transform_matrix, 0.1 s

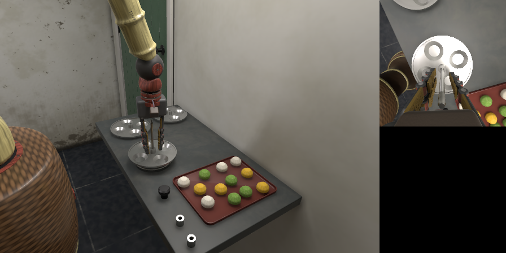R 488 1 838, 0 0 -100, 90 -43 0, 34. Base. Camera 87 -620 1323, 59 64 -49, 75 -66 4
matrix: 0.426 0.905 0.003 0.488 0.905 -0.426 -0.002 0.001 0.000 0.003 -1.000 0.838; gripper: 0.034
base: 0.000 0.000 0.000

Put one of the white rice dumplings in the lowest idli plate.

matrix: 0.450 0.893 -0.006 0.480 0.893 -0.450 -0.004 -0.041 -0.007 -0.003 -1.000 0.840; gripper: 0.048
